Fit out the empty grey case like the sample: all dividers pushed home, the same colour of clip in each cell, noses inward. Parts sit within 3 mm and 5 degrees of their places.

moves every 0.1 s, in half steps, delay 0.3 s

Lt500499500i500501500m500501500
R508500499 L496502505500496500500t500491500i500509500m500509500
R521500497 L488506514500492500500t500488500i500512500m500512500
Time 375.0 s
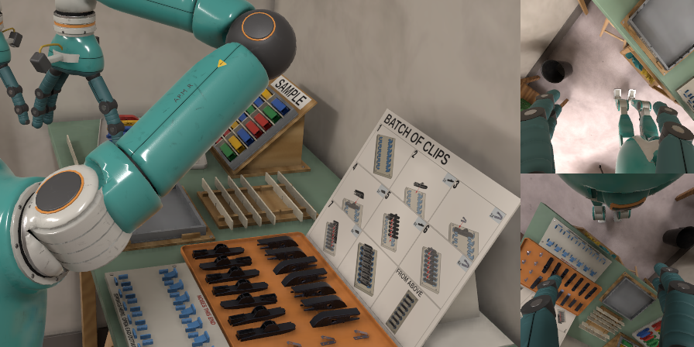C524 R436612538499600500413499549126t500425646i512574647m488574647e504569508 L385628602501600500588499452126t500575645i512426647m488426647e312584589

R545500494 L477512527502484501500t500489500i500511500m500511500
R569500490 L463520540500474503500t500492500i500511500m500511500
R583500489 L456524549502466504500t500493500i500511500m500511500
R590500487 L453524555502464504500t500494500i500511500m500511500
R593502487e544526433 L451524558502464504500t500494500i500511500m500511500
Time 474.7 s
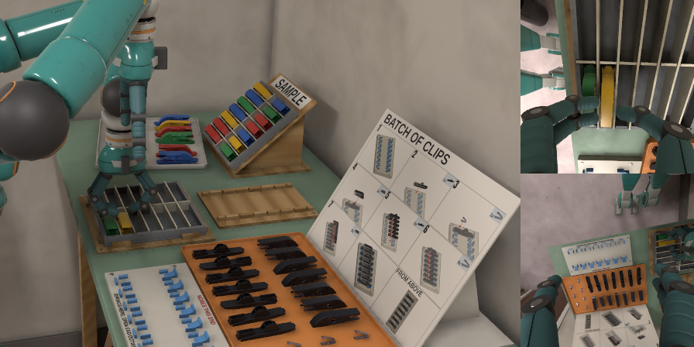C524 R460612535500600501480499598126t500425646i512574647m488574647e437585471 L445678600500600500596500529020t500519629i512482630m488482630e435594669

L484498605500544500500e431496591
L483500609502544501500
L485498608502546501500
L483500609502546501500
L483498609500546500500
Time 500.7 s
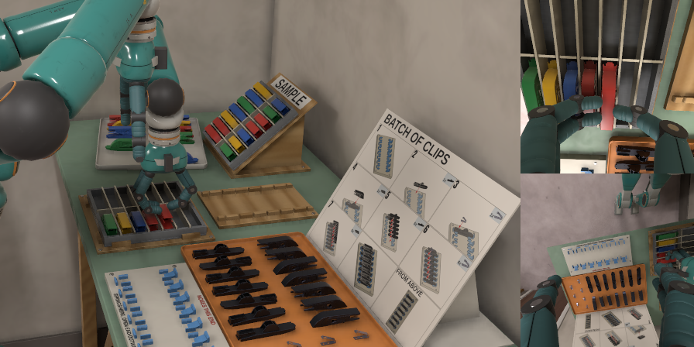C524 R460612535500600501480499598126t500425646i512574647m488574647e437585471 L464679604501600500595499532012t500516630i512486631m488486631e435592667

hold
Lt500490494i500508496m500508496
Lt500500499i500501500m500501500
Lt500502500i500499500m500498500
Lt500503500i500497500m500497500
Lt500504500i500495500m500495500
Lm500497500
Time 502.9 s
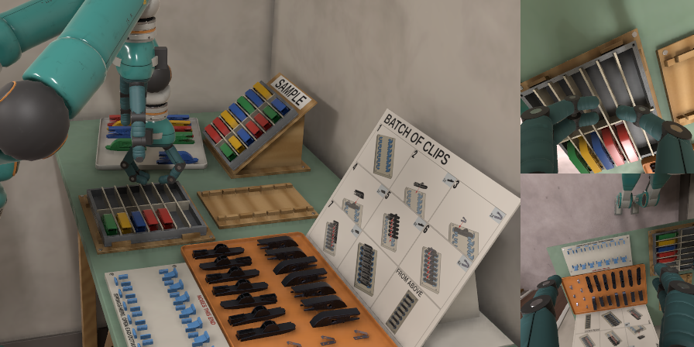C524 R460612535500600501480499598126t500425646i512574647m488574647e437585471 L455676634501600500598499483020t500520630i512482631m488482631e420590691

L469498605502552501500e411502553
L467500603500552500500
L468500602500552500500
L469500605502552501500
L469498605502552501500
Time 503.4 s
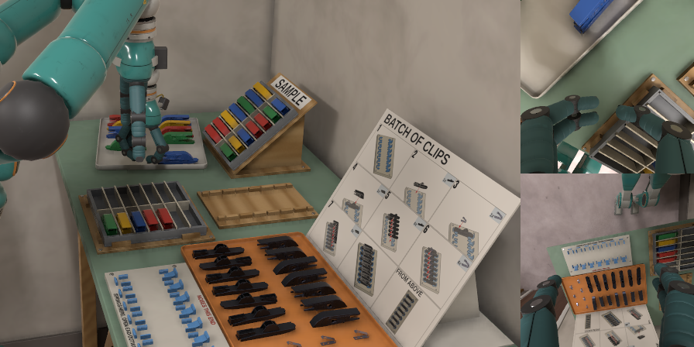C524 R460612535500600501480499598126t500425646i512574647m488574647e437585471 L446675662500600500579500439020t500520630i512482631m488482631e396592709

L469498605502554501500
L468498602502554501500
L472500594500548500500
L476504584500542500500
L482508561502532501500
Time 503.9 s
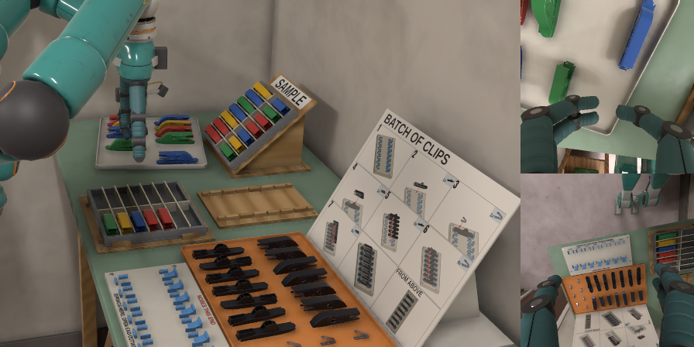C524 R460612535500600501480499598126t500425646i512574647m488574647e437585471 L437675691500600500541500409020t500520630i512482631m488482631e372595717

L490510533503518500500
L497508513501508498500
L499504504
hold
hold
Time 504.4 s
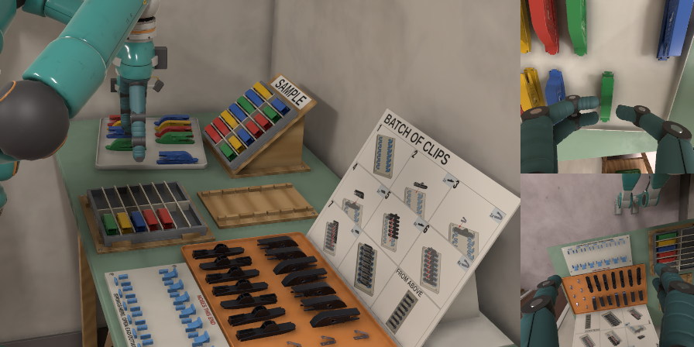C524 R460612535500600501480499598126t500425646i512574647m488574647e437585471 L432677708500600500513500401020t500520630i512482631m488482631e361597718

hold
L500506497
L500514497
L500522500499502502500
L500524500
L500520500
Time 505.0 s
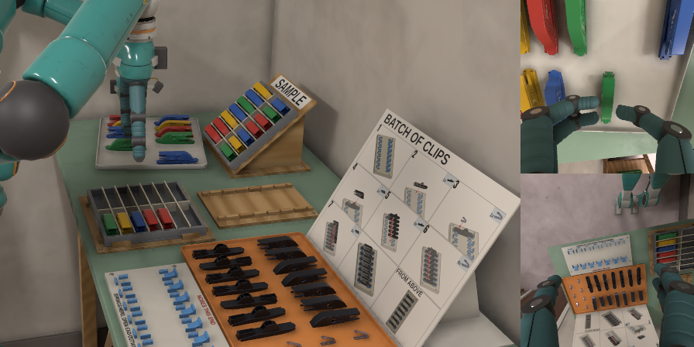C524 R460612535500600501480499598126t500425646i512574647m488574647e437585471 L432678708500600500512500401020t500520630i512482631m488482631e361597718

L500514500
hold
hold
hold
Lt500495500i500505500m500506500
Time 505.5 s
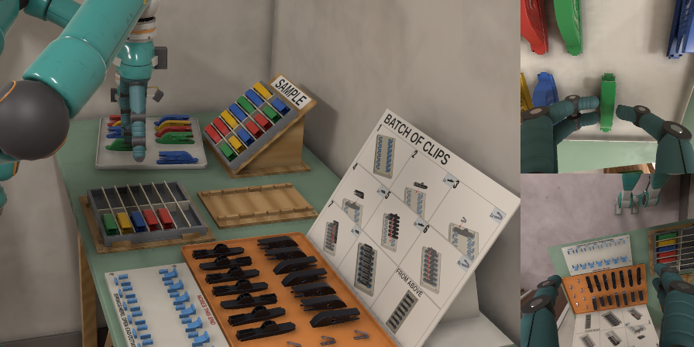C524 R460612535500600501480499598126t500425646i512574647m488574647e437585471 L432683708499600500511500401020t500520630i512482631m488482631e363597718

hold
Lt500495500i500505500
Lt500500499i500501500m500501499
Lt500498497i500502498m500503497
Lt500496497i500503498m500504497
L500496500
L500488500m500503499
L501472498i500503499m500504499
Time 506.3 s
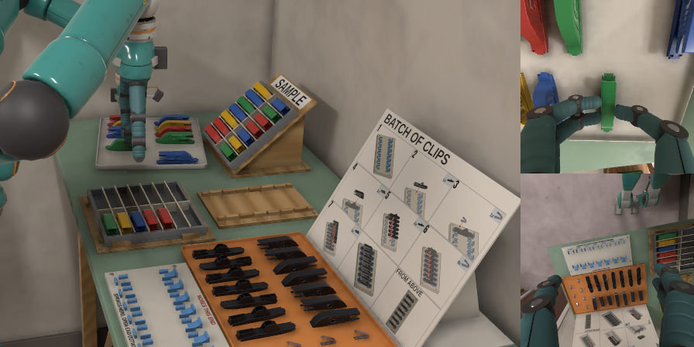C524 R460612535500600501480499598126t500425646i512574647m488574647e437585471 L432683708500600500511500401014t500517630i512485631m488486631e363597718

L501456496500502500500t500495498
L506454481500508500500
L517464459500516500500t500494497i500504498m500505498
L526478435502524501500
L534490414502532501500t500493496i500506498m500507497e561488494
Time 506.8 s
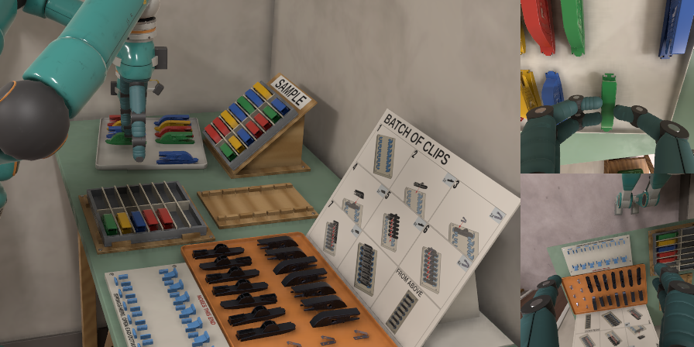C524 R460612535500600501480499598126t500425646i512574647m488574647e437585471 L432677707500600500511500401013t500516630i512486630m488486631e361597718

L539496402500538500500
L540496397498540499500
L537500398499540502500t500491495i500507497m500508496
L537500401499538502500e590490471
L539500399498538499500e588486465
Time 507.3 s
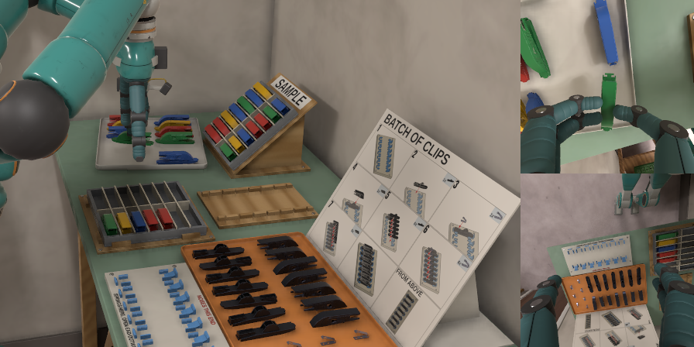C524 R460612535500600501480499598126t500425646i512574647m488574647e437585471 L440671688500600501486501401013t500516630i512486631m488486631e373594717

L540498397498540499500t500490494i500508496m500509496e587488459
L537498398500540500500e587492453
L539498399500538500500t500489493i500508495m500510495e586494445
L539498399498538499500
L539498399498540499500t500488492i500509495m500510494
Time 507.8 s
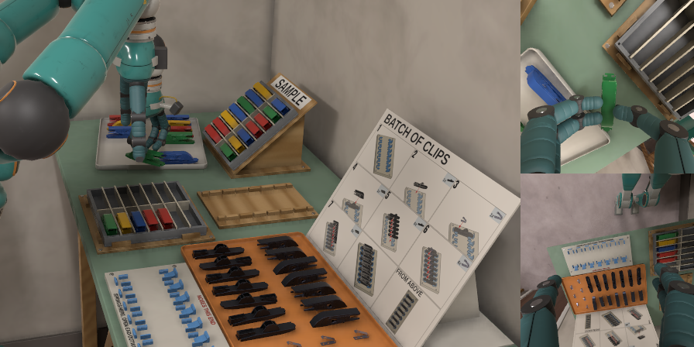C524 R460612535500600501480499598126t500425646i512574647m488574647e437585471 L450671660500600501450501413012t500516630i512486631m488487631e398591709

L539500399500540500500
L539500399500538500500e570506423
L537500401498538499500t500486491i500510494m500511493e560504423
L538500403498538499500e555508420
L533504415498532499500e544512430
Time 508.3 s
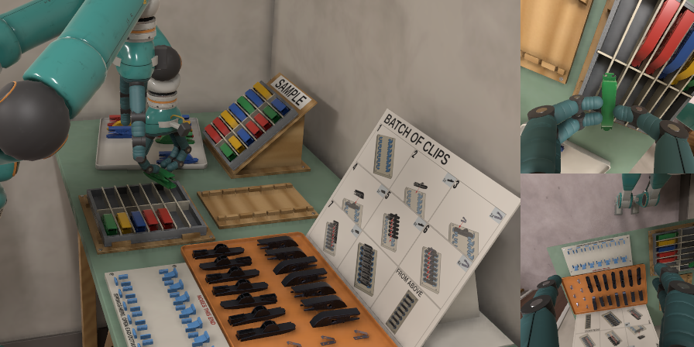C524 R460612535500600501480499598126t500425646i512574647m488574647e437585471 L461671633500600502422501437012t500516630i512486631m488487631e420592691

L523512436498524499500t500485490i500511494m500512493e532512443
L514516462498516499500e520512467
L507516485t500484489i500512493m500513493
L501512498
Lt500483488i500513493m500514492
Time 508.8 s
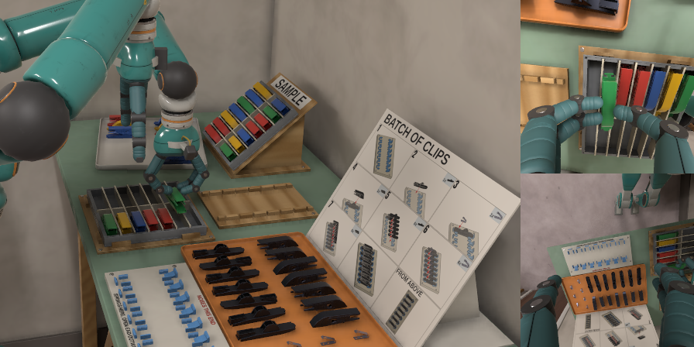C524 R460612535500600501480499598126t500425646i512574647m488574647e437585471 L470672609500600501407501464012t500516630i512487630m488487631e434594671

hold
L500500500
Lt500482487i500514492
L500502500
L499504502
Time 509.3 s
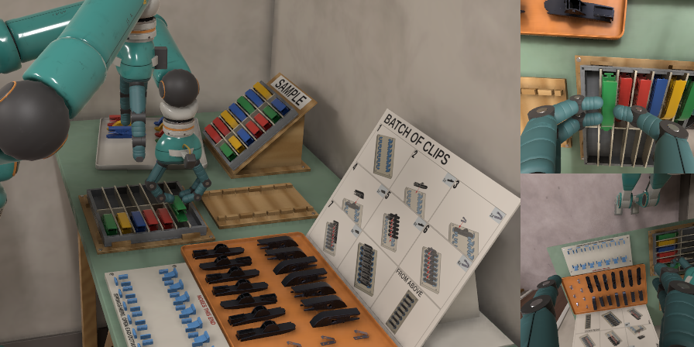C524 R460612535500600501480499598126t500425646i512574647m488574647e437585471 L471674607501600501406501467012t500516630i512487630m488487631e435596670

L499508502
L499512504
L500514503502500501500
L499518502
L498518499
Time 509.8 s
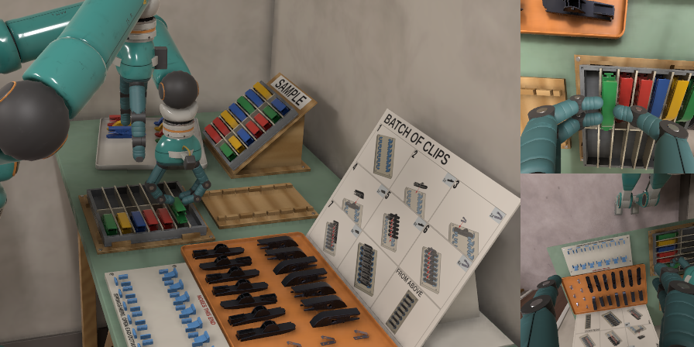C524 R460612535500600501480499598126t500425646i512574647m488574647e437585471 L471676607501600501406501467012t500516630i512487630m488487631e435596670

L500514500
hold
L500502500
Lt500481486m500514492
hold
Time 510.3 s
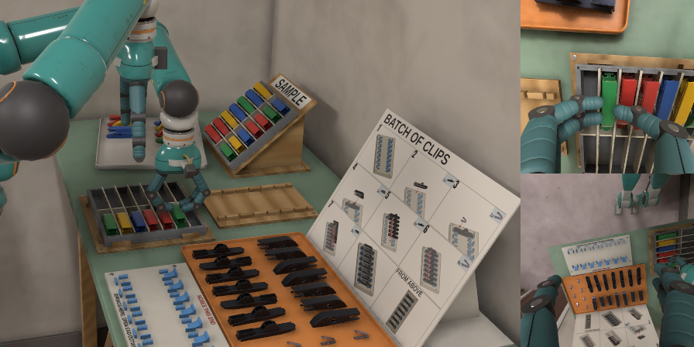C524 R460612535500600501480499598126t500425646i512574647m488574647e437585471 L471680607500600501406501467012t500516630i512487630m488487631e436598669

hold
Lt500490493i500507496m500508496
Lt500501500i500501500m500501500
Lt500502500i500499500m500499500
Lt500503500i500497500m500497500
Lt500504500i500495500m500495500
Lm500495500
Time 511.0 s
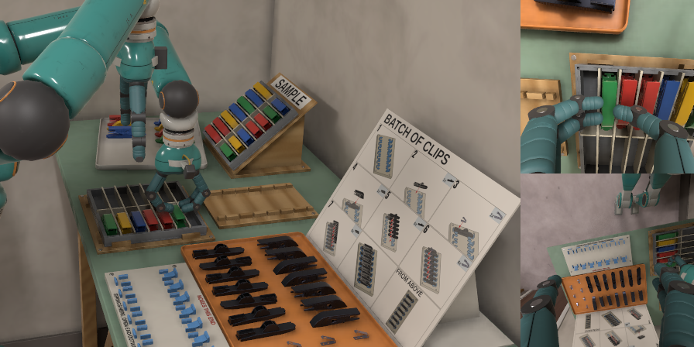C524 R460612535500600501480499598126t500425646i512574647m488574647e437585471 L470680607500600501406501467012t500516630i512487630m488487631e436599669

Lt500501499
hold
L500498500
L500494500
L499488507500496500500
L497482521500488500500
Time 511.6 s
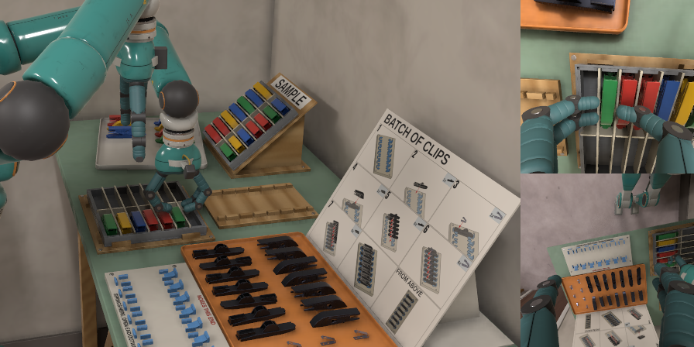C524 R460612535500600501480499598126t500425646i512574647m488574647e437585471 L471680607500600501406501467020t500520630i512482630m488482631e436599669

L495484546500476500500
L492490574500464500500
L489496596500454500500
L490498604500448500500e450488571
L489498606500446500500e444486568
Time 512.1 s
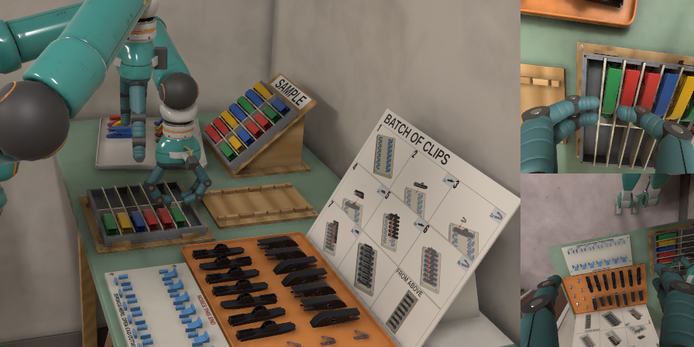C524 R460612535500600501480499598126t500425646i512574647m488574647e437585471 L470676612500600501409501458020t500520630i512482630m488482631e434597674

L489498606500448500500e441492566
L487498607499448502500e441496560
L489498606500446503500
L489498606502448501500
L487500607502448501500
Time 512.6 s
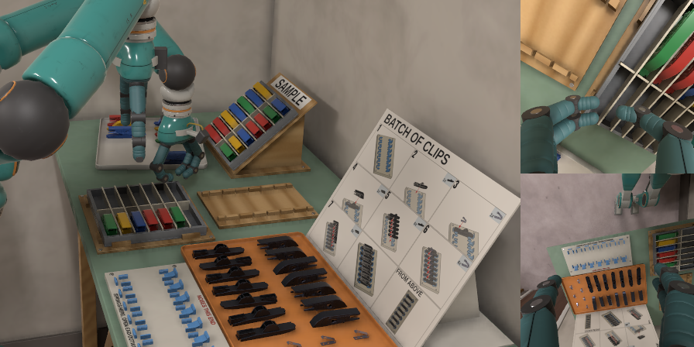C524 R460612535500600501480499598126t500425646i512574647m488574647e437585471 L467676640500600501438501421020t500520630i512482630m488482631e419594693

L489498606500446500500
L489498606500446500500
L490502599500452500500e451502527
L491506584501458498500e462496517
L494506563503468500500e474500512
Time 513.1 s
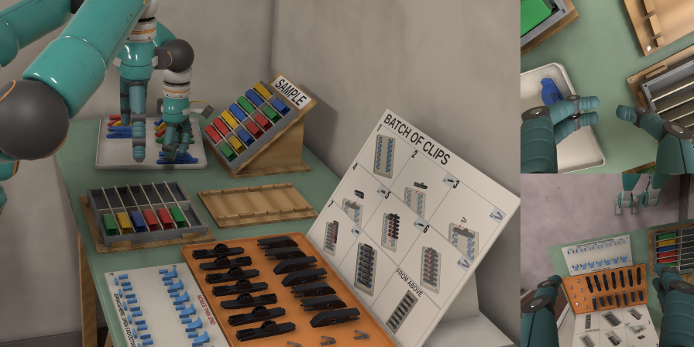C524 R460612535500600501480499598126t500425646i512574647m488574647e437585471 L464675669499600500484500401020t500520630i512482630m488482631e403594707

L497506534502482501500
L498508514
hold
hold
hold
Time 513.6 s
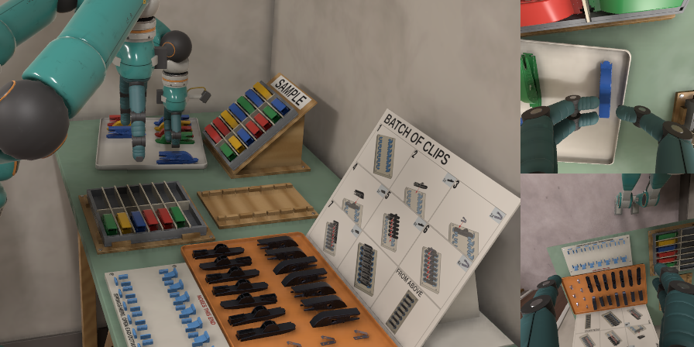C524 R460612535500600501480499598126t500425646i512574647m488574647e437585471 L461676689499600500519500402020t500520630i512482630m488482631e394595712

L501506498
L503514500
L502522501
L500524500500500497500
L500520500
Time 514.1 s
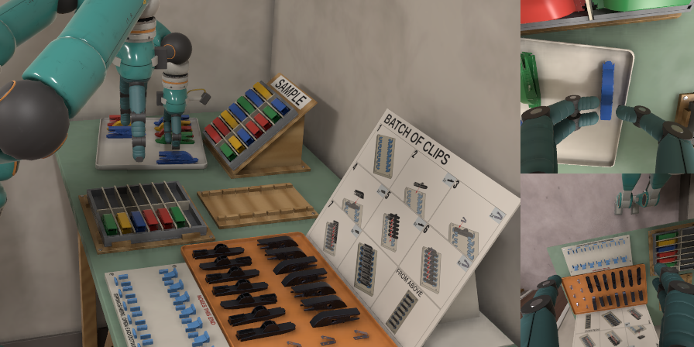C524 R460612535500600501480499598126t500425646i512574647m488574647e437585471 L461678690499600500519500402020t500520630i512482630m488482631e394595712

L500512500
L500506500
hold
hold
hold
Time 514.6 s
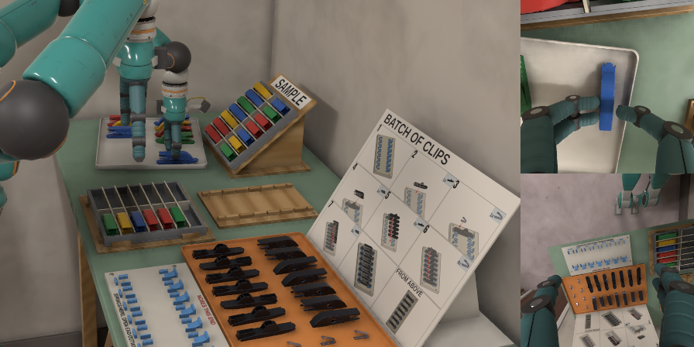C524 R460612535500600501480499598126t500425646i512574647m488574647e437585471 L462683690501600500519500402020t500520630i512482630m488482631e395597712

Lt500494500i500505500m500505500
hold
Lt500494500i500505500m500505500
Lt500500499i500500499m500501499
Lt500498497i500503498m500503498
Lt500497497m500504498
L500496500m500503499
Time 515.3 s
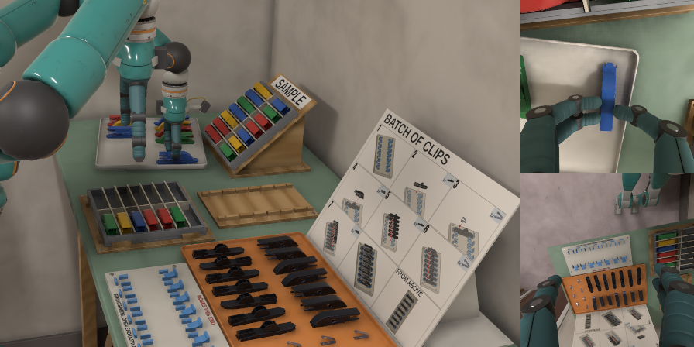C524 R460612535500600501480499598126t500425646i512574647m488574647e437585471 L461683690501600500519500402014t500516630i512485631m488485632e395597712

L500488500
L501472498t500496498i500503499m500503499
L501456496500498500500t500495498i500504499
L503454481500488500500
L507464458500474503500t500494497i500505498m500505498
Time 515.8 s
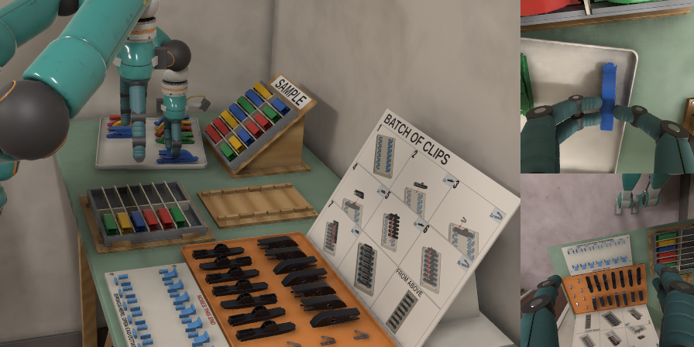C524 R460612535500600501480499598126t500425646i512574647m488574647e437585471 L461681690501600500519500402013t500516629i512486630m488486631e394597712

L515476434502460501500e534482479
L518488411500446500500t500493496i500506497m500506497e546482471
L519496398500438500500e554484464
L517500396500436500500e559486458
L519498395500436500500t500492495i500508496m500507496
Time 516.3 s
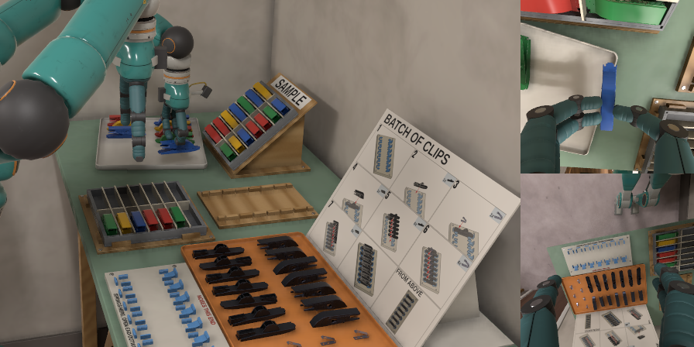C524 R460612535500600501480499598126t500425646i512574647m488574647e437585471 L464671679500600500541500409013t500516629i512486631m488486631e397593710

L520498396498434499500
L520498396498434499500t500490495m500508496
L520498396500436500500
L519498395500436500500t500489494i500509495m500509496e557484427
L519498395500434500500e552484423
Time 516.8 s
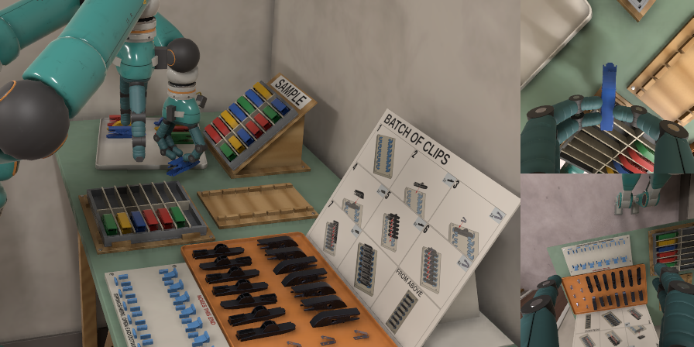C524 R460612535500600501480499598126t500425646i512574647m488574647e437585471 L469671650501600500586499449013t500516629i512486631m488486631e413590698

L519498398500434500500e550488417
L520500399500438500500t500488493i500510495m500510495
L517506412498446499500
L512512434498460499500t500487491i500511494
L507516461500474500500
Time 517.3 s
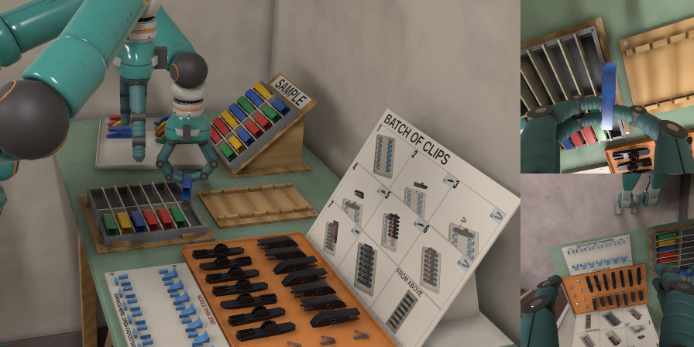C524 R460612535500600501480499598126t500425646i512574647m488574647e437585471 L474670622500600501600500507012t500515630i512486631m488486631e428586678

L503516484t500486490m500511494
L501512498
L499506502498500499500t500485490i500512494m500512494
hold
Lt500484489i500513493m500512493
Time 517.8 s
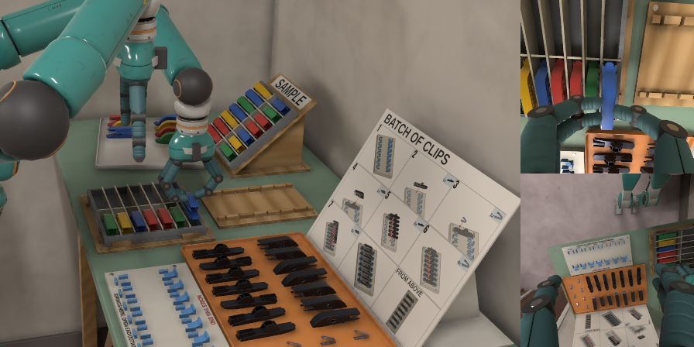C524 R460612535500600501480499598126t500425646i512574647m488574647e437585471 L477674609500600501594499533012t500515630i512486631m488486631e435588664

hold
hold
L503502500t500483487i500514492m500513492
L503508500500502500500
L501512498
L500516500
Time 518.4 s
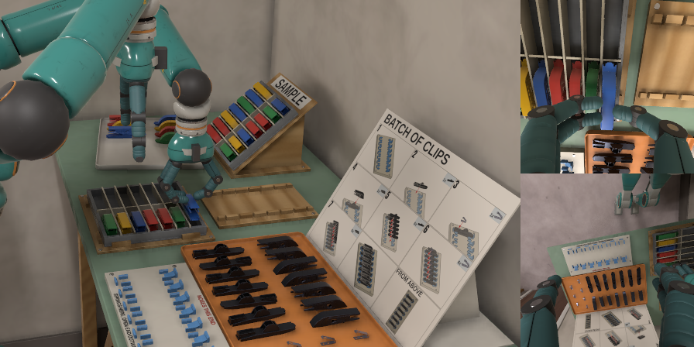C524 R460612535500600501480499598126t500425646i512574647m488574647e437585471 L477674609501600500594499533012t500515630i512486631m488486631e435588665

L500518500
L500516500
L500512500t500482487i500515491m500514492
L500508500
hold
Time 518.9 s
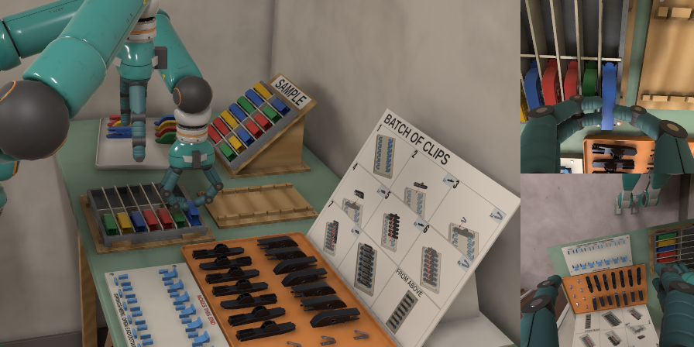C524 R460612535500600501480499598126t500425646i512574647m488574647e437585471 L477678609501600500595499532012t500515630i512486631m488487631e436590664

hold
hold
Lt500490494i500508496m500507496
Lt500501500i500501500m500501500
Lt500502500i500499500m500498500
Lt500503500i500497500m500497500
Lt500504500i500495500m500495500
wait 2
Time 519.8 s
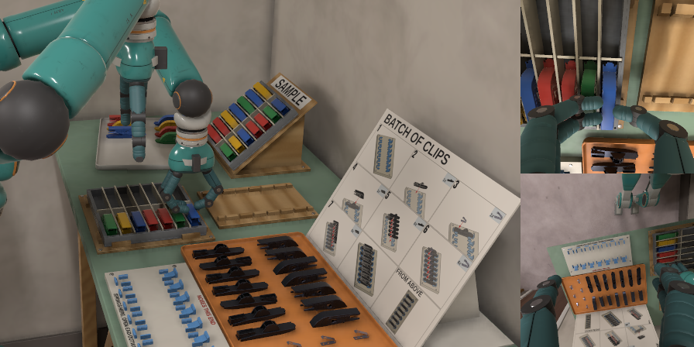C524 R460612535500600501480499598126t500425646i512574647m488574647e437585471 L477680609501600500595499532012t500516630i512487631m488487631e436591664

Lt500500499
L500498500
L500492500
L499486510500504500500
L495484527500512500500
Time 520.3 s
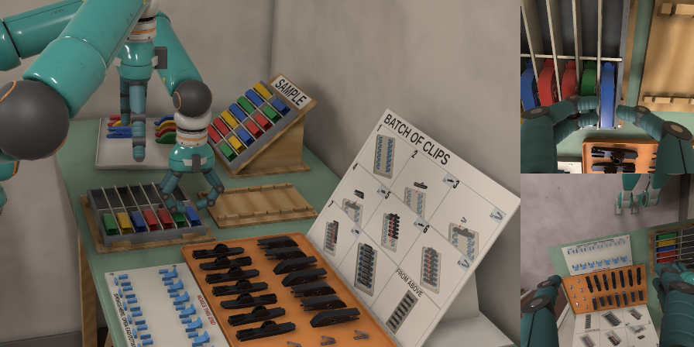C524 R460612535500600501480499598126t500425646i512574647m488574647e437585471 L477679609501600500595499532020t500519630i512482631m488482631e436591664

L492484553500522500500
L489490580500532500500
L488496600500540500500e458494577
L486498609500546500500
L485498610500546500500
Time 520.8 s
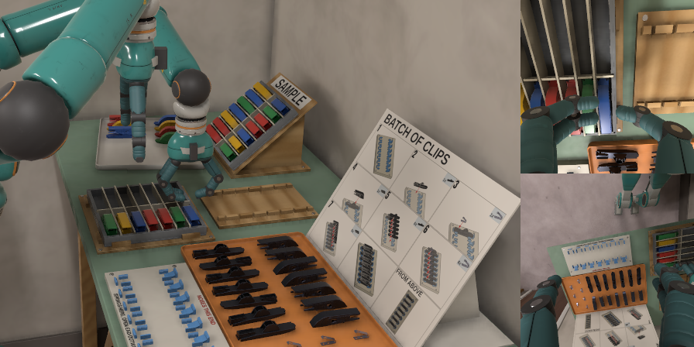C524 R460612535500600501480499598126t500425646i512574647m488574647e437585471 L476676617501600500598499520020t500519629i512482631m488482631e433589670

L483500612500546500500
L485500613502548501500
L485500613502548501500
L486500612500546500500e442508553
L485500610500546500500e444504544
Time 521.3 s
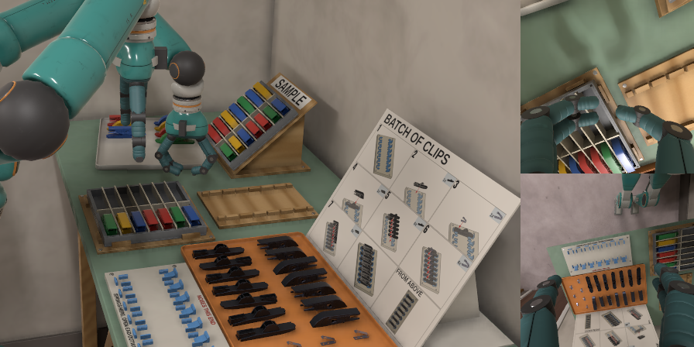C524 R460612535500600501480499598126t500425646i512574647m488574647e437585471 L472675647501600500598499478020t500519629i512482631m488482631e419590691

L485498610502546501500
L485498613502548501500
L486500612500548500500
L485500610500546500500
L485498610500546500500
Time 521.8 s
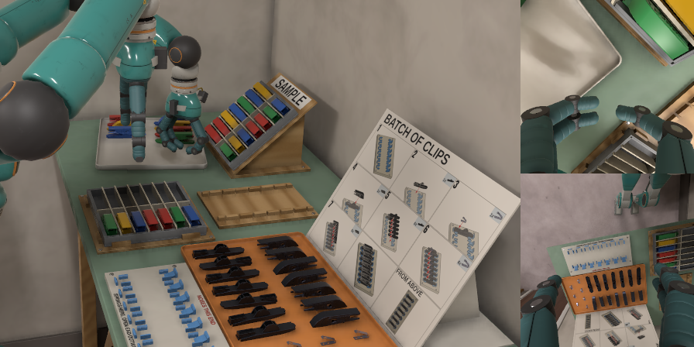C524 R460612535500600501480499598126t500425646i512574647m488574647e437585471 L467675678500600500579500439020t500519629i512482631m488482631e403593706

L486498612500548500500e469506515
L486500612501548498500e475502510
L485500613501548498500e481508510
L484502605502544501500
L488504592502538501500
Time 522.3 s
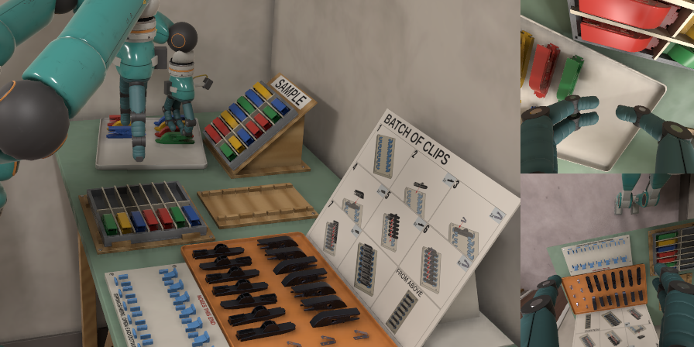C524 R460612535500600501480499598126t500425646i512574647m488574647e437585471 L463675709500600499545499411020t500519629i512482631m488482631e392596713

L491508566501530498500
L496508539501518498500
L499508517
L500504503500502500500
hold
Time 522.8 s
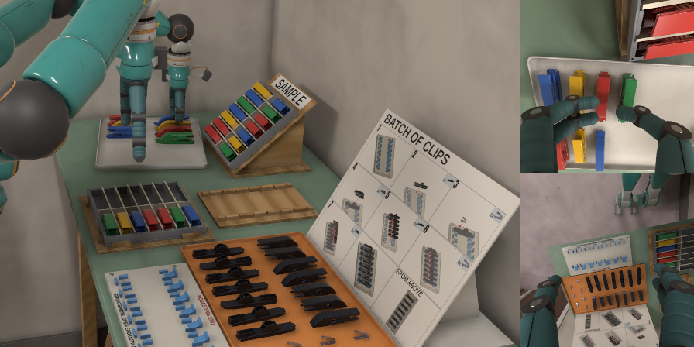C524 R460612535500600501480499598126t500425646i512574647m488574647e437585471 L460676732500600500513500401020t500519629i512482631m488482631e389599714

hold
L500508500
L498516499
L498524499502500501500
L497526500
L497522500
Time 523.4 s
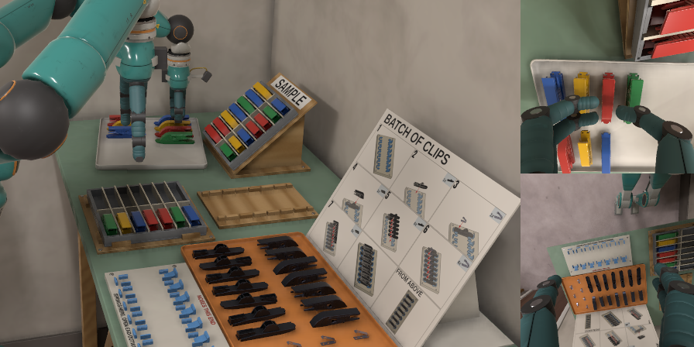C524 R460612535500600501480499598126t500425646i512574647m488574647e437585471 L460677734500600500511500401020t500519629i512482631m488482631e390600714

L498514499
hold
hold
hold
L500502500t500495500i500505500m500505500
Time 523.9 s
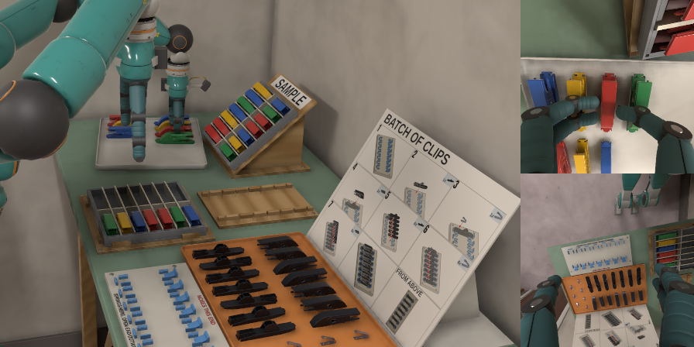C524 R460612535500600501480499598126t500425646i512574647m488574647e437585471 L459683733500600500511501401020t500519629i512482631m488482631e390602715

hold
Li500505500m500505500
Lt500499499i500502499m500502499
Lt500498498m500502498
hold
L500498500t500497499i500503499m500503499
